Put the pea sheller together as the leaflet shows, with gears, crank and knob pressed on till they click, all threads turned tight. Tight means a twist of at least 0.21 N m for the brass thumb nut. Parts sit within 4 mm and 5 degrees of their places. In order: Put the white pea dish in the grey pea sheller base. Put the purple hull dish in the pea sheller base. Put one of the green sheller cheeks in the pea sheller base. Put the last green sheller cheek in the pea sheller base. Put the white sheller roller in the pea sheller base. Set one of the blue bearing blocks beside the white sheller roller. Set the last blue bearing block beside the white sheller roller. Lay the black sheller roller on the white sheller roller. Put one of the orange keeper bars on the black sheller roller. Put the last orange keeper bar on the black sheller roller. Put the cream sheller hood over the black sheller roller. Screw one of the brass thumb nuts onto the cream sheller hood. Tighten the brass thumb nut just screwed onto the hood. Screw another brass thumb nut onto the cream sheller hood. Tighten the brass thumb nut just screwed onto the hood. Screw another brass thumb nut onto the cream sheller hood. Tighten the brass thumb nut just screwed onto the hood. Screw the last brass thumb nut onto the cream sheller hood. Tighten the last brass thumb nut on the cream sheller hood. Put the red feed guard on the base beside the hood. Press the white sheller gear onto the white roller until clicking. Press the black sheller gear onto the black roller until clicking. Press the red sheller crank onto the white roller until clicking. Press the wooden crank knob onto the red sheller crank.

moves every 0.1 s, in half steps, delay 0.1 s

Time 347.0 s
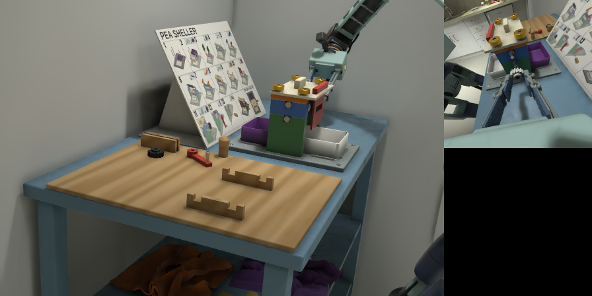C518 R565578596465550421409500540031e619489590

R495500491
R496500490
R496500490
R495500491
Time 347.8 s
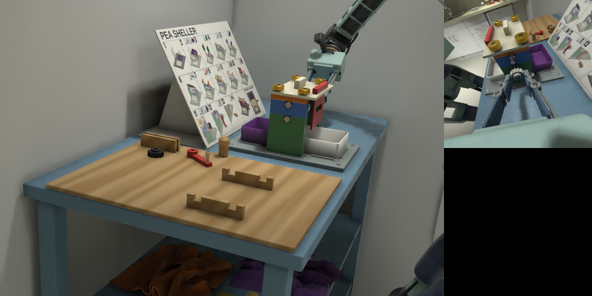C518 R563578592465550421408500540031e619486588

R496500490
R496500490
R496500490
R496500490
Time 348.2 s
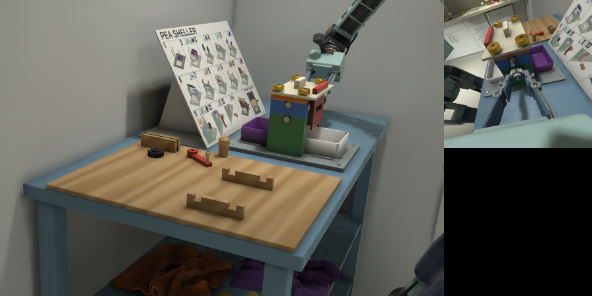C518 R562578590465550421408500540031e618485588

R495500491
R495500491
R496500490
R496500490
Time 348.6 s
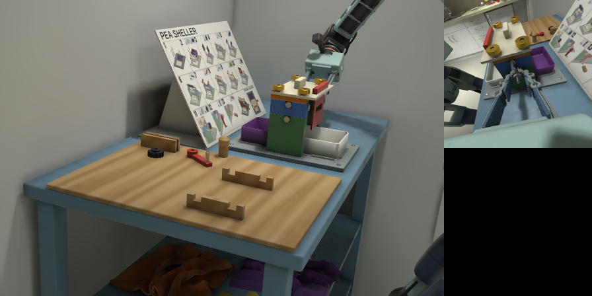C518 R561578588465550421408500540031e618484587

R495500488
R493500490499500501500
R500500500500500500500
R500500500500500500500
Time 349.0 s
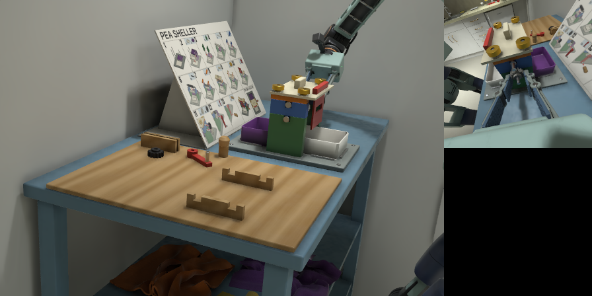C518 R561577587465550421409500540031e618483587

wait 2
R499500499
hold
R500500500
R501500504499500501500
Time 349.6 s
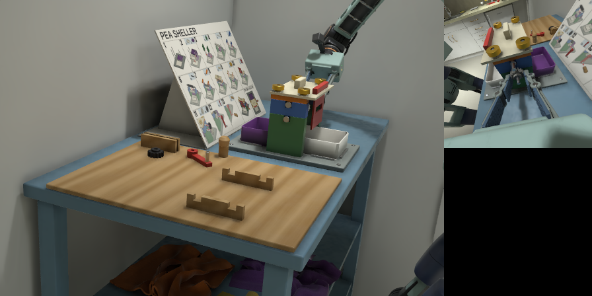C518 R561577587465550421408500540031e618484587

R503500506
R504500507
R503500506
hold
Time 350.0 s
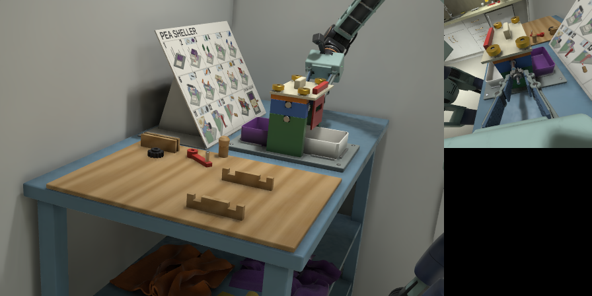C518 R562578588465550421408499540031e618484587

hold
R500500500
hold
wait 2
R501500501500500500517
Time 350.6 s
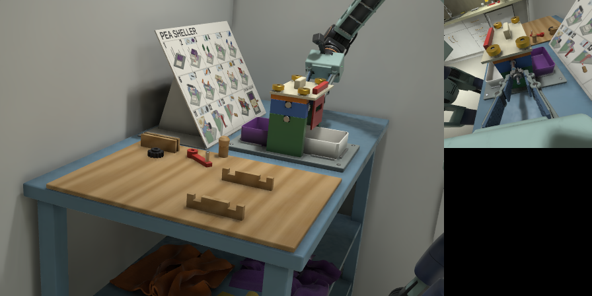C518 R562578588465550421408499540031e618484587

hold
hold
hold
R500500503
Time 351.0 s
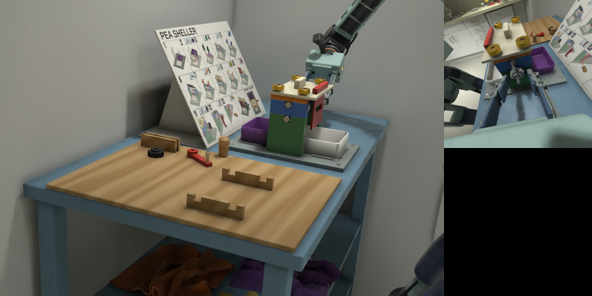C518 R562578588465550421408499540048e618484587

R505494512
R510482523
R514458530
R514434530
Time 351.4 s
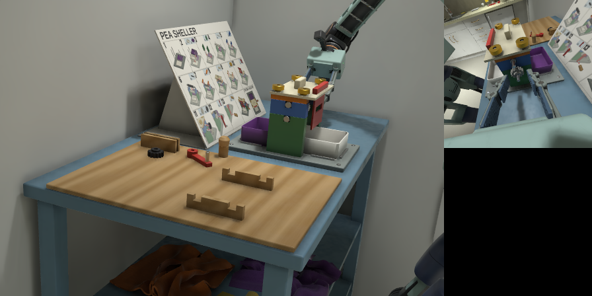C518 R563575592465549421408499540048e619485588

R509412519
R500398506
R490398492504500499500
R481406485510500499500
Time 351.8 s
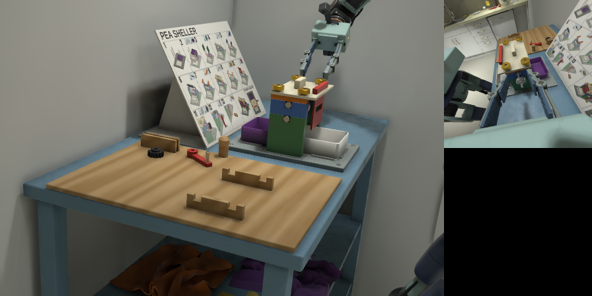C518 R564552595465551422409499540048e622474581

R462434470517498498500
R443466457524498497500
R428498447531496496500
R421522442536496495500
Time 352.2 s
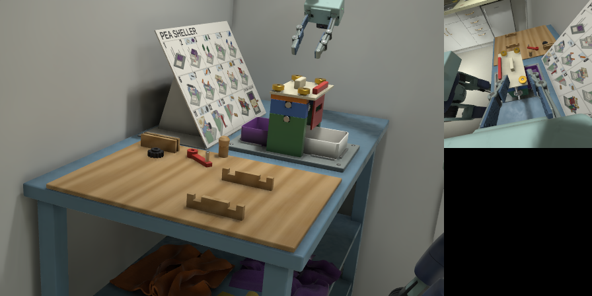C518 R553544585467565432408494538048e619460568

R420532440539496495500
R417532438540496494500
R420530438540496494500
R420530440537494493500
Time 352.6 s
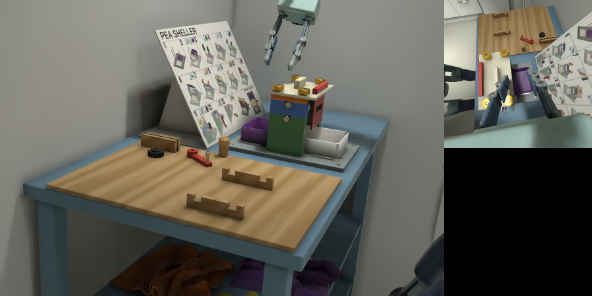C518 R535551572473584453406488532048e612453553

R420532440537494493500
R418532439539496492500
R421530439539496492500
R417530438540494491500
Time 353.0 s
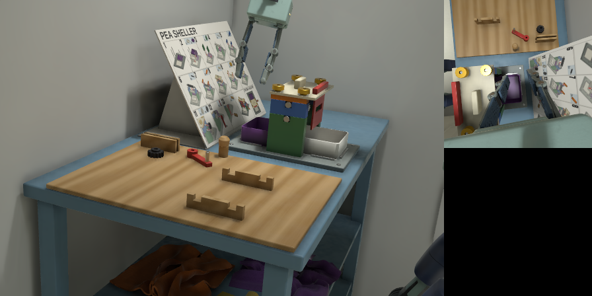C518 R520557560479594474404486526048e605451545

R417532438540494491500
R417532438537494491500
R418532439537494491500e418538423
R421532439539494489500
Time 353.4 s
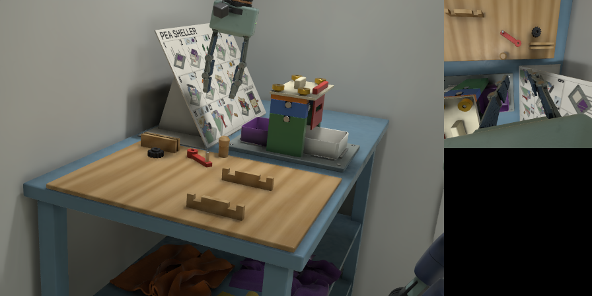C518 R502564546487599501402487517048e589455532

R418532436539492489500
R421530439537494488500
R418532439537494488500
R421534439537494488500
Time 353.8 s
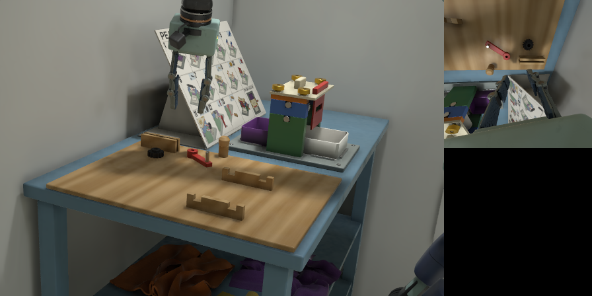C518 R482572531497595531401494508048e566475509

R433538447532494490500
R448544460523496493500
R471546480514498495500
R488546492
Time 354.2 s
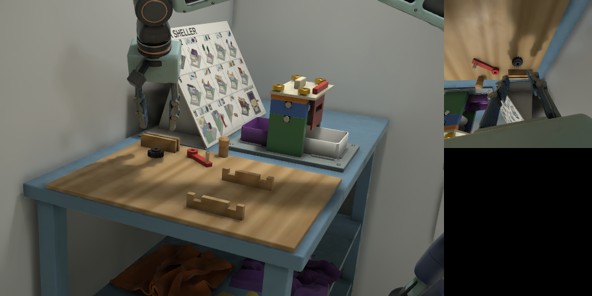C518 R471579522502588547400499505048e556496499

R497532497
R500514500500498500500
R500504500
R500502500500500500500
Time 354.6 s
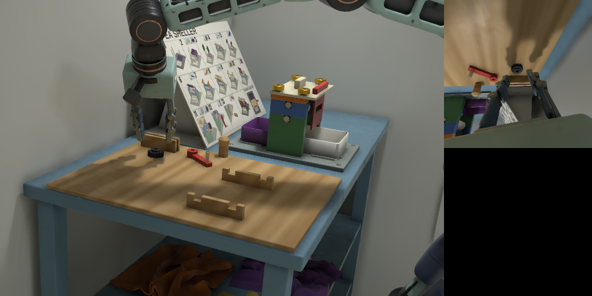C518 R470585522502587549400500504048e553504497

hold
hold
hold
R501510504
R501522510
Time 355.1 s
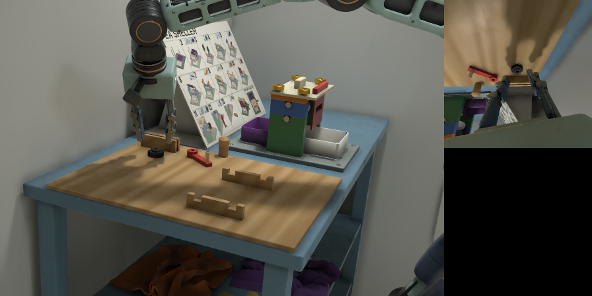C518 R470585522502587549400500504048e553504497

R502532517
R502536520
R502530517
R499522511
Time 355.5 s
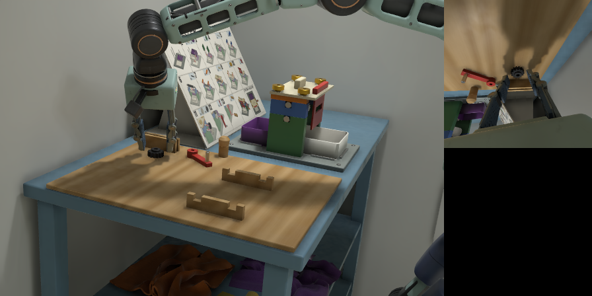C518 R470593526502587549400500504048e552506499

hold
hold
R500500500499500501460
R500500500499500501460
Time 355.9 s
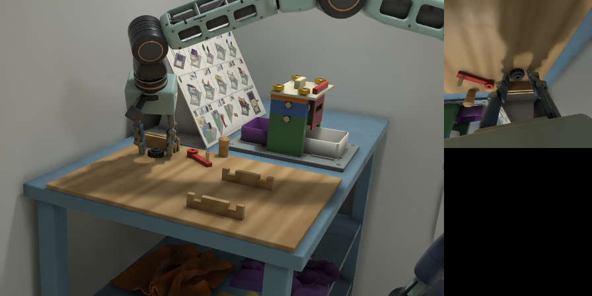C518 R470594526502587549400500504048e552507499

R500500500500500500460
R500500500500500500460
hold
hold
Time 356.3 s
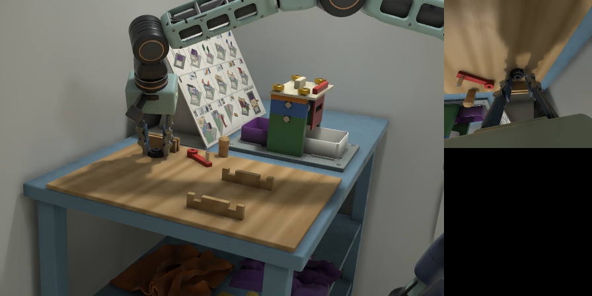C518 R470594527501587548400499504031e552506499

hold
hold
R500488500
R501470501
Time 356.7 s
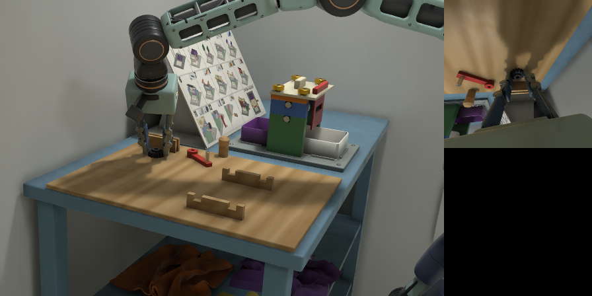C518 R470593527501587548400499504031e553506499

R510444508496500501500
R520428517490502504500
R544430533480504507500
R567444550470504511500
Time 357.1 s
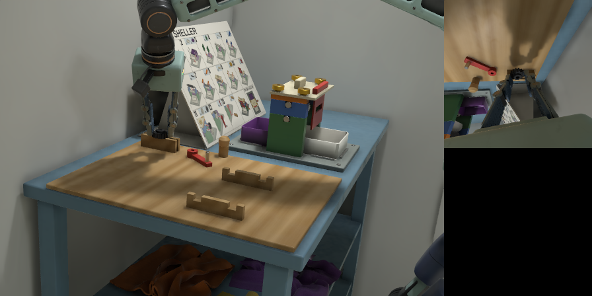C518 R475580530499591542400496505031e559487504

R583454560464506511500
R586462560461508511500
R585468558461508511500
R587468561460508512500
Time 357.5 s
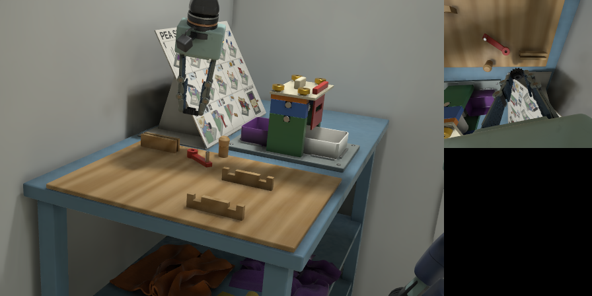C518 R493571543490598516401488512031e578463523

R587466561460506509500
R587466564460506509500
R586466563459506508500e577472568
R586464563457506509500
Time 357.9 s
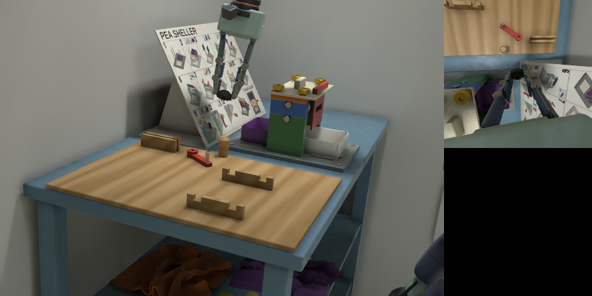C518 R510564555483598492403485520031e592454536

R587464561457506509500
R589464563459506508500
R586464563459506508500
R583466560457506506500
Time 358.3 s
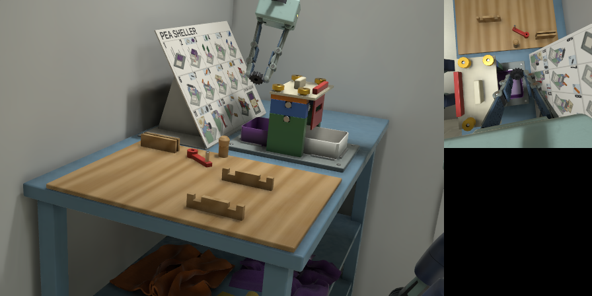C518 R531555570474588461406486531031e610452552

R586466563457504506500
R587466561459504505500
R587464561459504505500
R586468563459502505500
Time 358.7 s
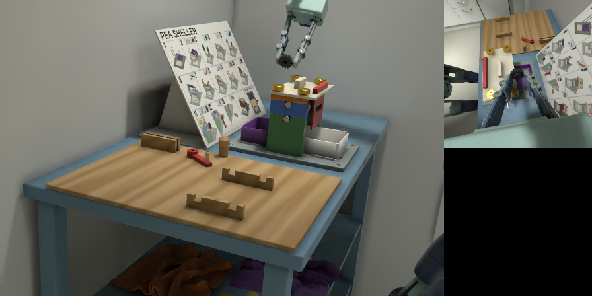C518 R547548582468573440408491537031e617456562

R578484557461502505500
R568506549464502502500
R549542534474500501500
R529574520484500501500
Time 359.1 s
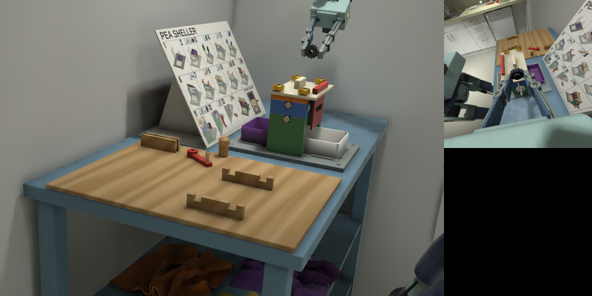C518 R564547595464552422409498541031e625471580

R515592508
R504594502499500499500
R499576496e486534518
R496554493e485520508
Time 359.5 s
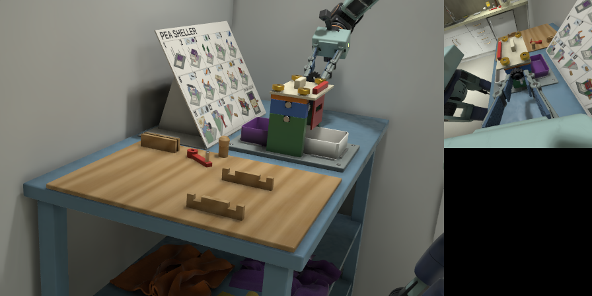C518 R565566596464549420409500541031e623482587

R496528490
R496510490
R497500494
hold
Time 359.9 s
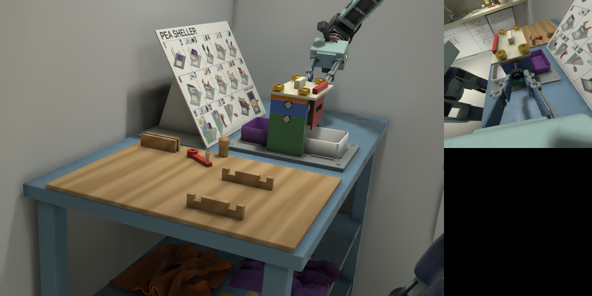C518 R565570594464550421409500541031e622483587

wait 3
R499500499
R496500496
R495498491
R496498490
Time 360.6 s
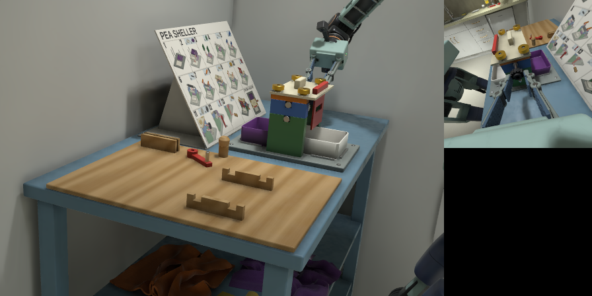C518 R564570593465550421409500541031e622482587

R496500490
R495500491
R495500491
R496500490
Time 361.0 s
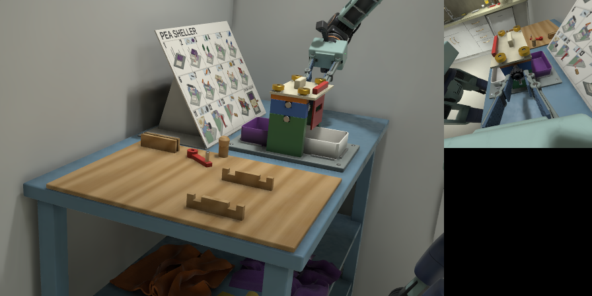C518 R563569591464550421409500541031e622481586

R496500490
R496500490
R495500491
R495500491
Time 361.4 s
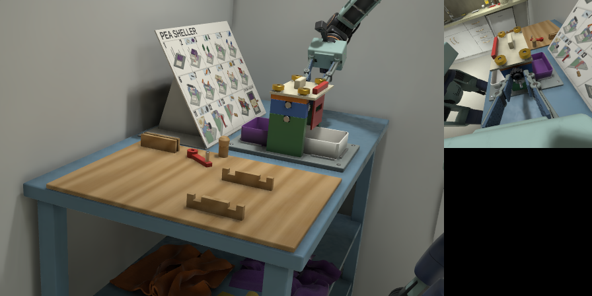C518 R562569589465550421409500541031e621480585

R496500490
R496500490
R495500491
R495500488
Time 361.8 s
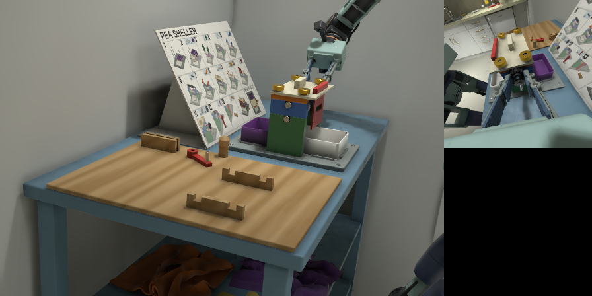C518 R562569587464550421409500541031e621479585

R499500499
hold
hold
hold
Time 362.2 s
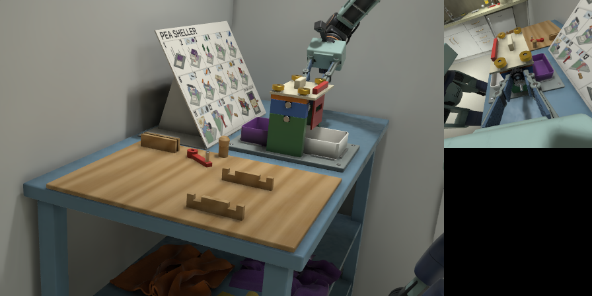C518 R562569587465550421409500541031e621479585

R499500499
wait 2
R500500500
R501500504
R504500507
R505500509
R504500507
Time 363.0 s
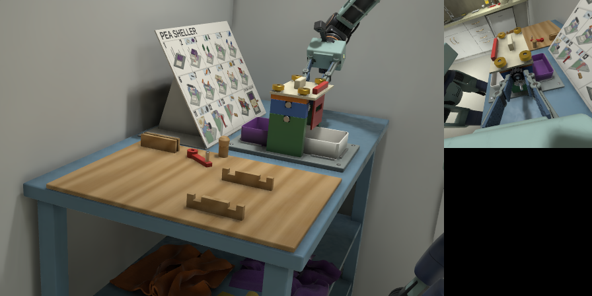C518 R562569588465550421409500540031e621480585

hold
hold
R501500501
hold
hold
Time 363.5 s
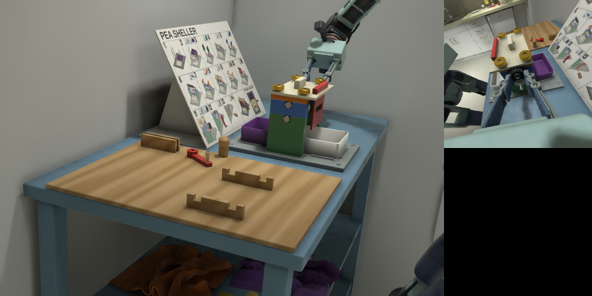C518 R562569588465550421409500541031e622480585

hold
R500500500
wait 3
R500500500500500500517
hold
hold
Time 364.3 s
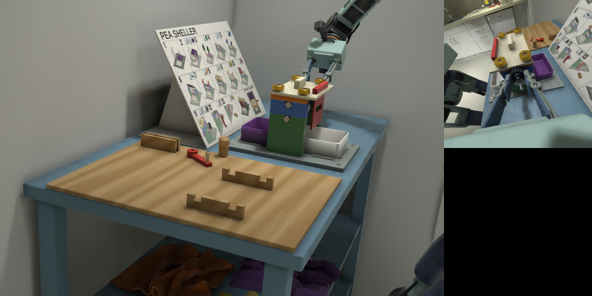C518 R562569588465550421409500541033e621480585

hold
hold
R504496510
R510488523
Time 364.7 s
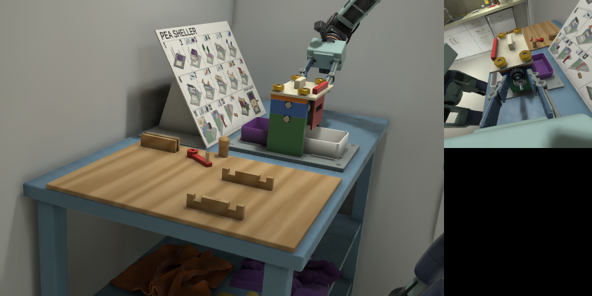C518 R562569588465550421409500541048e622480585

R514466530
R515440532
R509418522
R500408506500500497494
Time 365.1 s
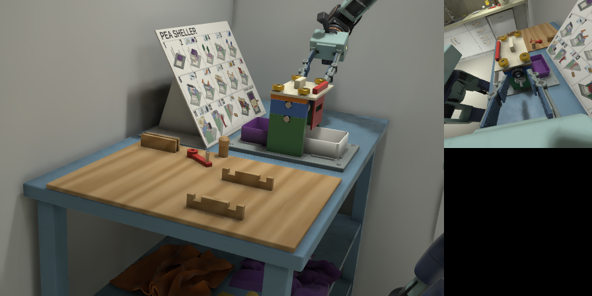C518 R565560594465550421409500541048e624477584

R486416491499504490500
R473440479500510479500
R457476464499516466500
R440508452498522453500
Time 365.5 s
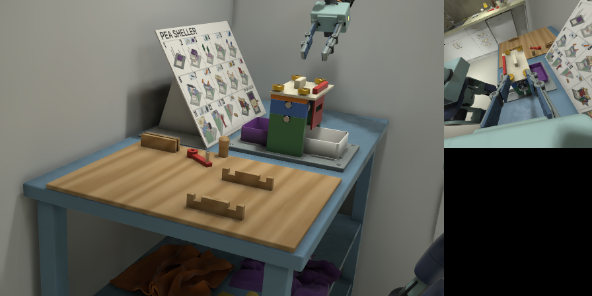C518 R561544592467554423412510546042e621467576

R429528445499530445500
R425534441502534442500
R427534439504536442500
R424536439507538442500
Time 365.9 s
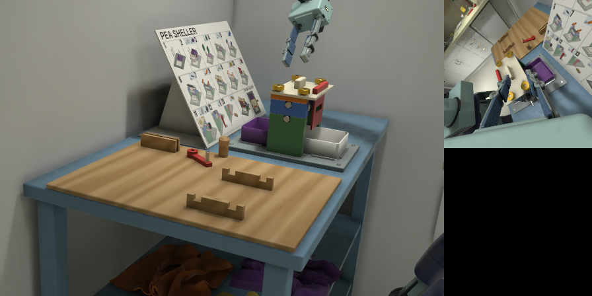C518 R546550579475566430435543563042e609463566

R424536439509540444500
R423538438510544445500
R424536439511544450500
R425534441513546451500
